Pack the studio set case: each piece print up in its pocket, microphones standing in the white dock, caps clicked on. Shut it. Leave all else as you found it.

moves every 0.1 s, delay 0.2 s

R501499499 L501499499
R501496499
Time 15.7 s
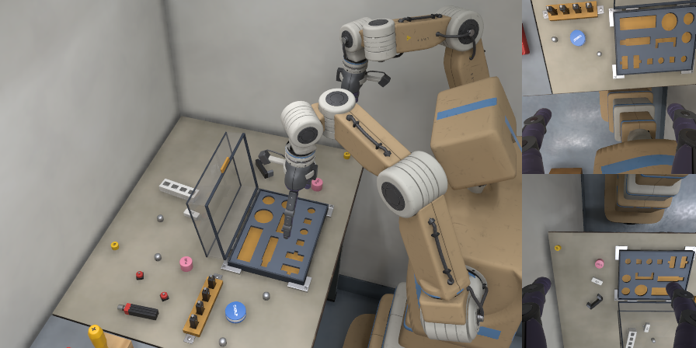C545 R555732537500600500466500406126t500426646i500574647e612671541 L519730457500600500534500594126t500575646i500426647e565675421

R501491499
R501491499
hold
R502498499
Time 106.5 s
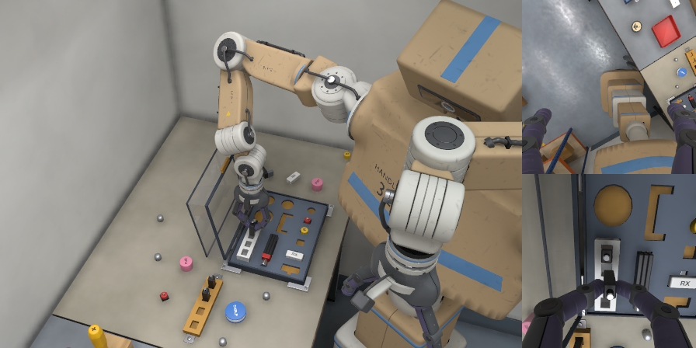C545 R492794498500600499595500470007t500488645i500512646e487687539 L543670352498600499434500575126t500575646i500426647e601615376

hold
R501498500
R501500500500500499500
R500502500499501498500
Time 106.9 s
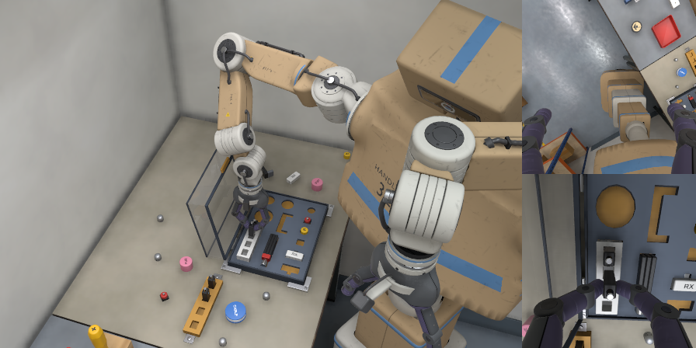C545 R492795498500600499595500470007t500488645i500512646e487687539 L544669352498600499434500575126t500575646i500426647e601615376

R500504500499501497500
R501503501
R502502500
R501502500
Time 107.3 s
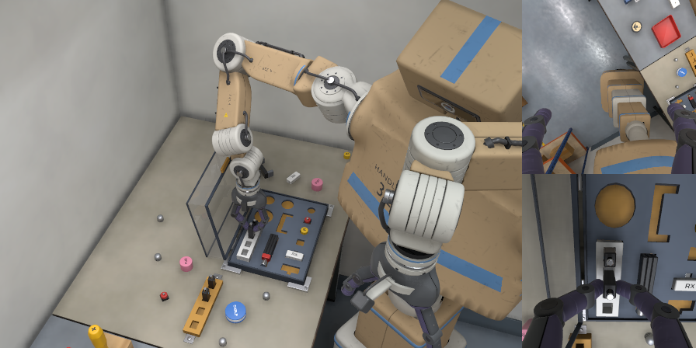C545 R492796498503600499595497469007t500488645i500512646e486688539 L543669352498600499434500575126t500575646i500426647e601615376

R501501500
hold
hold
R501502500
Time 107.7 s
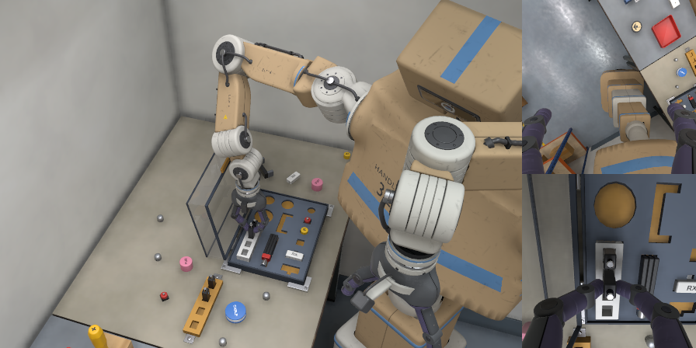C545 R492797498503600499595497469007t500488645i500512646e486688539 L543669352498600499434500575126t500575646i500426647e601615376

R502506500
R502507500
R501505500
hold
hold
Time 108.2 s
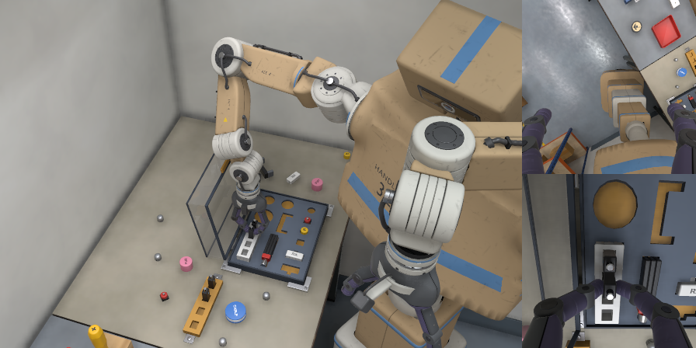C545 R492800498503600499595497469007t500488645i500512646e485690537 L543669352498600499434500575126t500575646i500426647e601615376

hold
Rt500509496i500484493
Rt500499500i500499500
Rt500498500i500502500
Rt500497500i500504500
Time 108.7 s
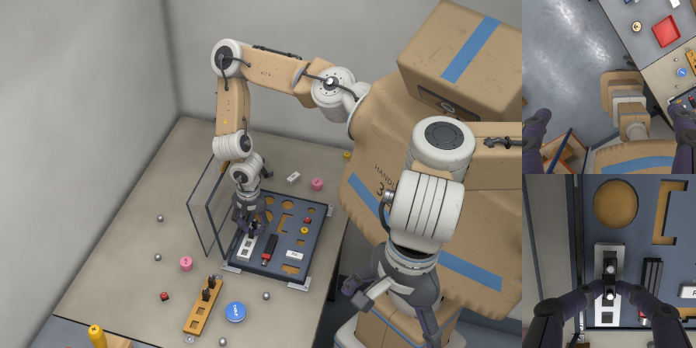C545 R492800499503600499595497469008t500487646i500512647e485690537 L543669352498600499434500575126t500575646i500426647e601615376

Rt500492500i500509500
Rt500491500i500509500
Rt500494500i500506500
Ri500502500
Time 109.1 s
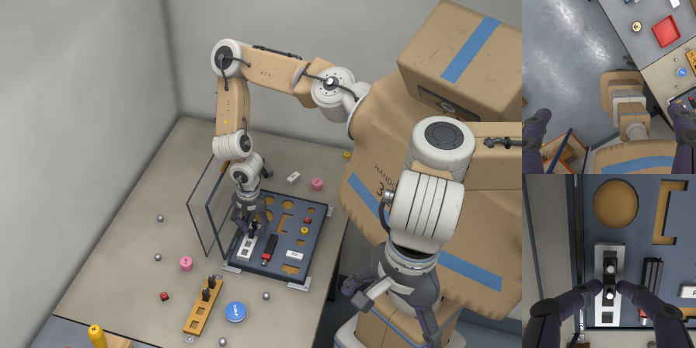C545 R492800499503600499595497469021t500481646i500519647e485690537 L543669352498600499434500575126t500575646i500426647e601615376

R502495500
R502489500
R501483500
R501478500
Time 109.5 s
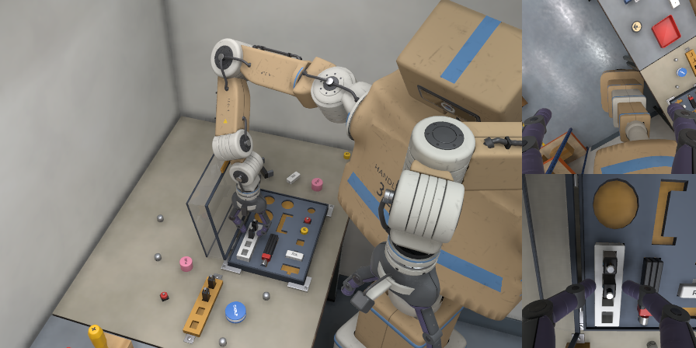C545 R492799499503600499595497469029t500477646i500522647e486689538 L543669352498600499434500575126t500575646i500426647e601615376

R506481494
R514489485
R520497470
R521499455e470521453
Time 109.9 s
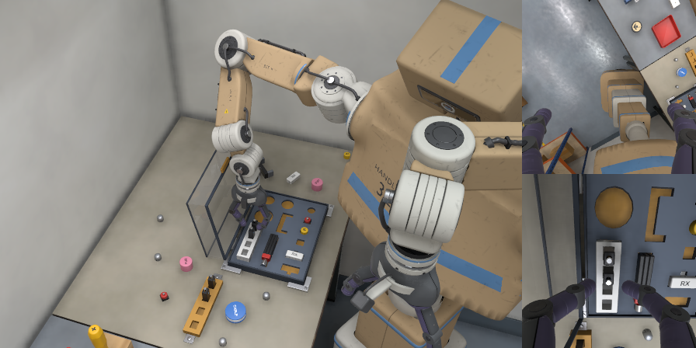C545 R493792497503600498595497469028t500477646i500522647e486687539 L544669352498600499434500575126t500575646i500426647e601615376

R512499443501500501500e463521436
R497499438e468516429
R483499441501500501500e478508438
R470498446
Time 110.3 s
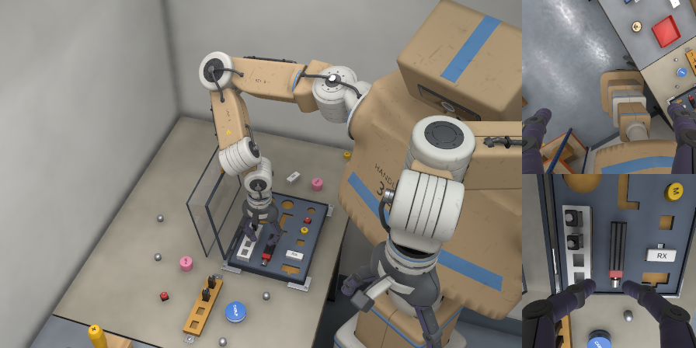C545 R499792478502600499595498469028t500477646i500522647e474695516 L543670352498600499434500575126t500575646i500426647e601614376

R458498454500500502500
R449498465
R446499476
R450499488500500501500
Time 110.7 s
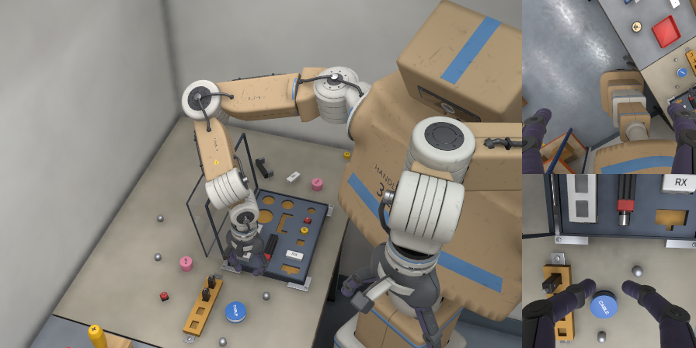C545 R485793457501600500595499469028t500477646i500522647e470695500 L543669352498600499434500575126t500575646i500426647e601614376

R461502496
R476507500
R489508501
hold
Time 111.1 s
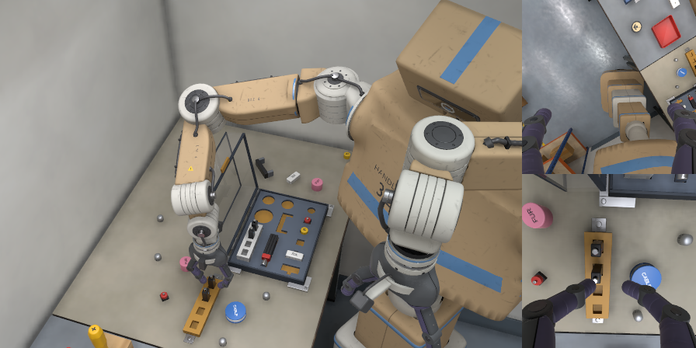C545 R465794452501600500595499469028t500477646i500522647e469694497 L543669352498600499434500575126t500575646i500426647e601614376

hold
hold
R500504501500500501500
R500510501
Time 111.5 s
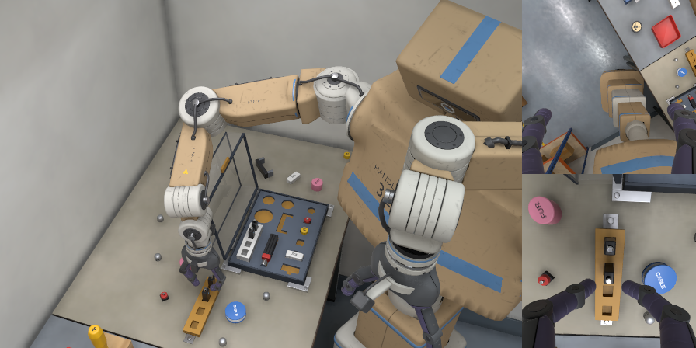C545 R464796452500600500595500469028t500477646i500522647e469695496 L543669352498600499434500575126t500575646i500426647e601614376

R501514501
R501513500
R501510500
R502507500
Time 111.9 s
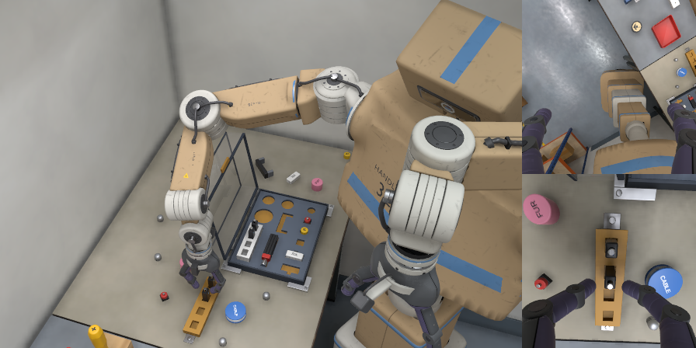C545 R463800453500600500595500469028t500477646i500522647e470698495 L543669352498600499434500575126t500575646i500426647e601614376

hold
hold
hold
Rt500505500i500494500
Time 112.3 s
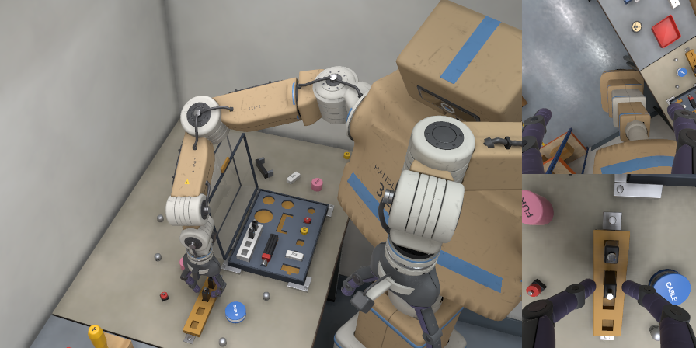C545 R463803453499600500595501469028t500477646i500522647e470699495 L543669352498600499434500575126t500575646i500426647e601614376

hold
Ri500494500
Rt500505500i500494499
Ri500494499
Rt500505500i500494500
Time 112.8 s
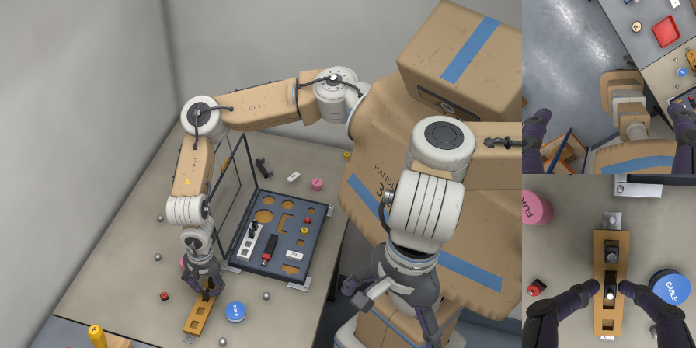C545 R463803453499600500595501469018t500482646i500517647e470699495 L543669352498600499434500575126t500575646i500426647e601614376

Rt500505500
Rt500506497i500491496
Rt500512494i500480490
R501499500t500518491i500472484
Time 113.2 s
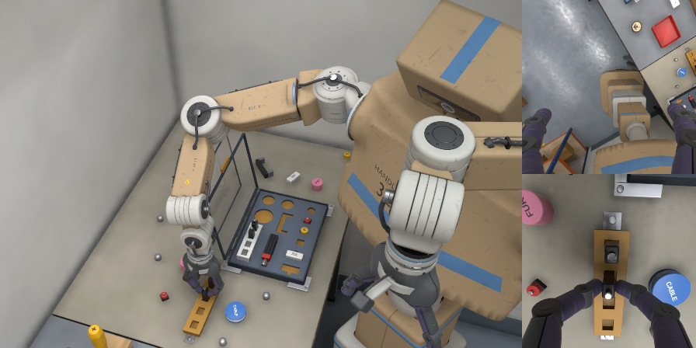C545 R463803453499600500595501469011t500486646i500514648e470699495 L543669352498600499434500575126t500575646i500426647e601614376

R501496500
R502491500t500518491
R502486500
R502482500e497488500
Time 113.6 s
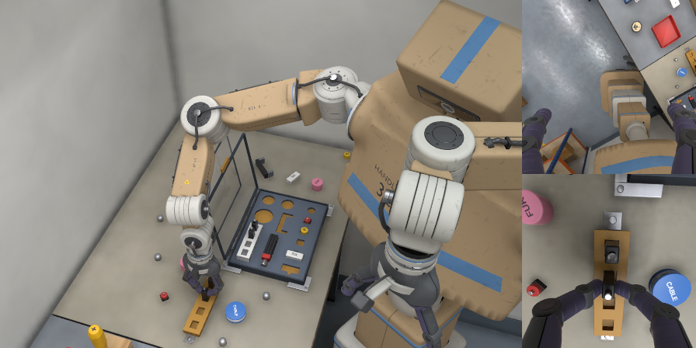C545 R463803453499600500595501469008t500487645i500512646e470699495 L543669352498600499434500575126t500575646i500426647e601614376

R504478500
R508475499
R522479500
R541488502
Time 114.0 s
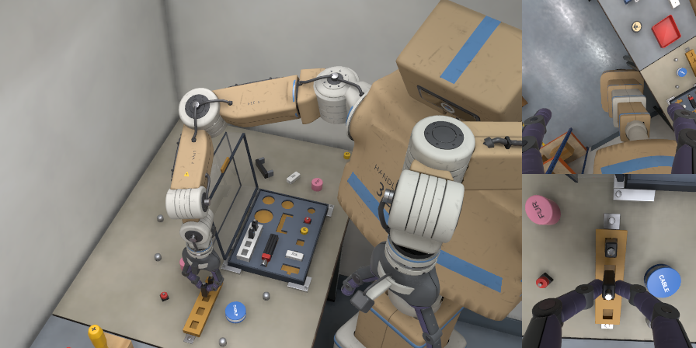C545 R464795453499600500595501469008t500487645i500512646e469693497 L543669352498600499434500575126t500575646i500426647e601614376

R555495510
R560498520
R555498532
R547499543
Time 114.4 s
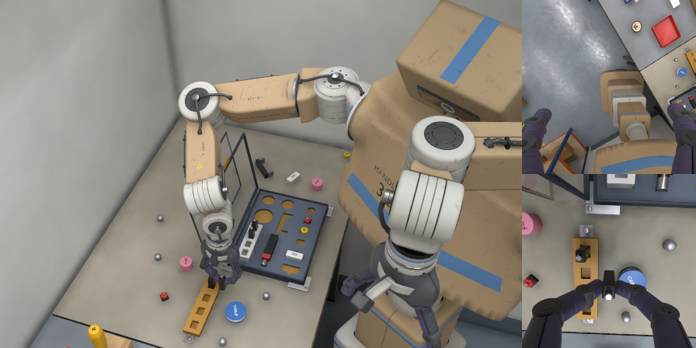C545 R481791455499600500595501469008t500487645i500512646e470695500 L543669352498600499434500575126t500575646i500426647e601614376

R532499551501499499500
R515499557
R497499553
R484500545
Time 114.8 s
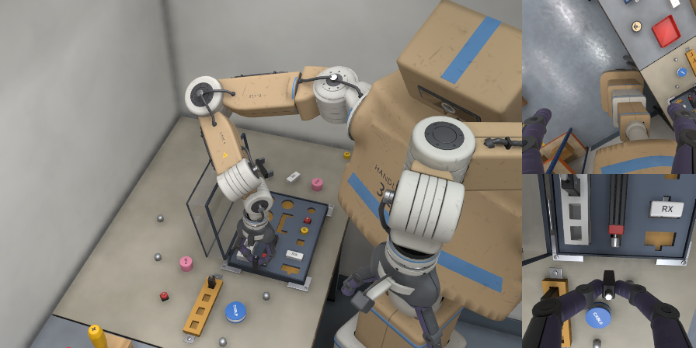C545 R497791474499600500595501470008t500487645i500512646e474695517 L543669352498600499434500575126t500575646i500426647e601614376

R481504532
R486508518
R493508509
hold
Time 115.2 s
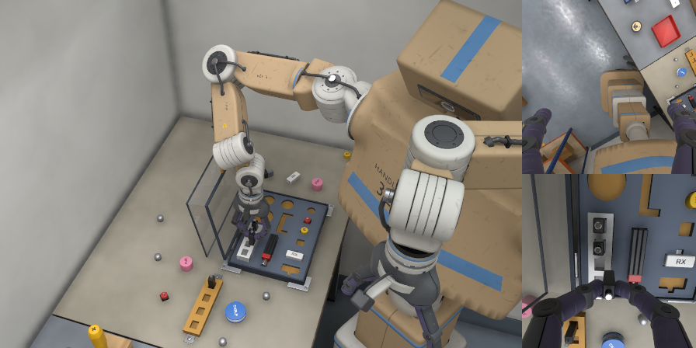C545 R491793490500600500595501470008t500487645i500512646e482690533 L544669352498600499434500575126t500575646i500426647e601615376

R501500501
hold
hold
R502501499
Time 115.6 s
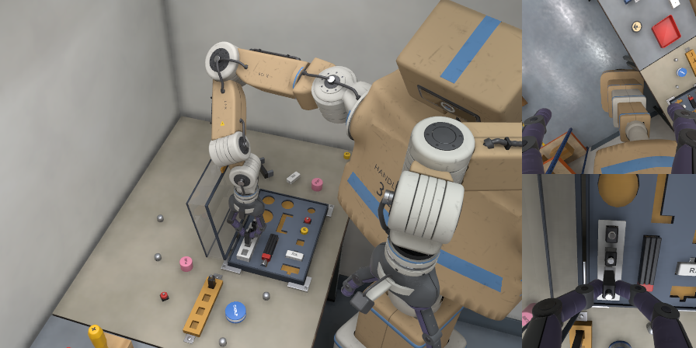C545 R490795492500600501595501470008t500487645i500512646e482690533 L543669352498600499434500575126t500575646i500426647e601614376

R502503499
R502503499
R502502500
R502502500
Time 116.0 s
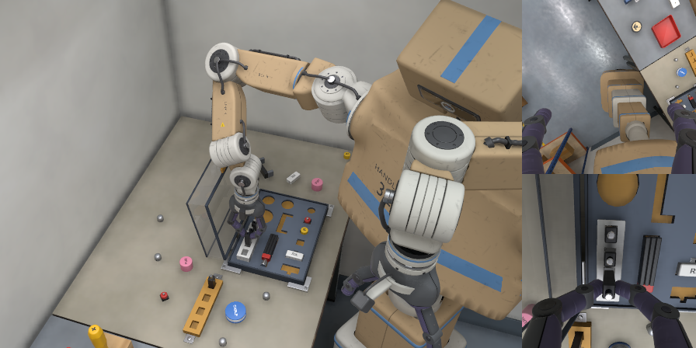C545 R490796492500600500595501470008t500487645i500512646e482691533 L543669352498600499434500575126t500575646i500426647e601614376

R501502500
hold
hold
hold
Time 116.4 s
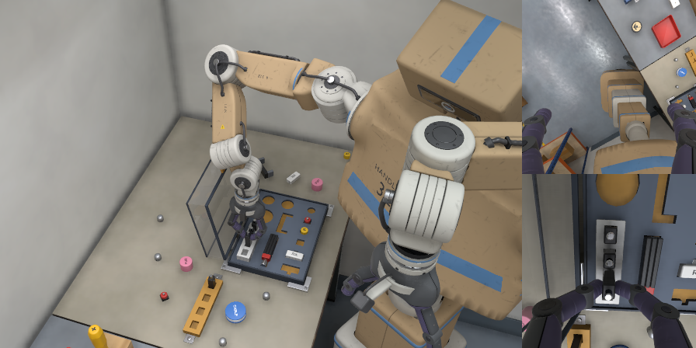C545 R490797492500600501595501470007t500487645i500511646e482691532 L544669352498600499434500575126t500575646i500426647e601614376

R501497500
R502494500
R502494500
hold
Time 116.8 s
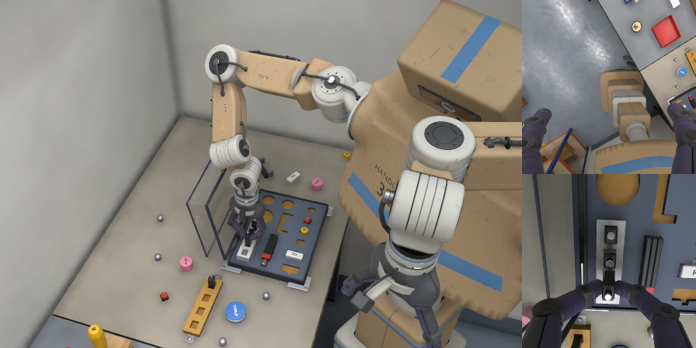C545 R490796492500600500595500470008t500487645i500511646e482691533 L543670352498600499434500575126t500575646i500426647e601615376

hold
hold
R501499499
R500500499
R500501500
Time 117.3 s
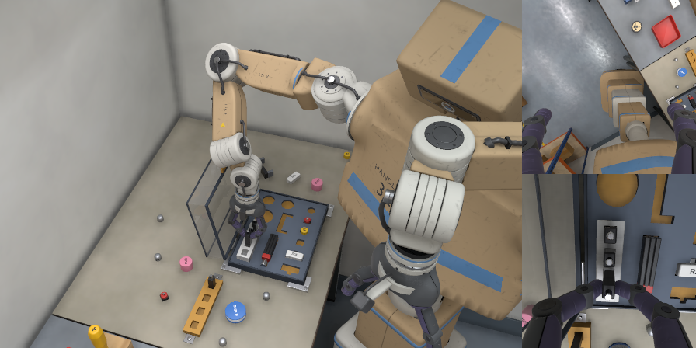C545 R490795492500600500595501470008t500487645i500511646e482690533 L543669352498600499434500575126t500575646i500426647e601614376

R501501500
R502502500
R502502500
hold
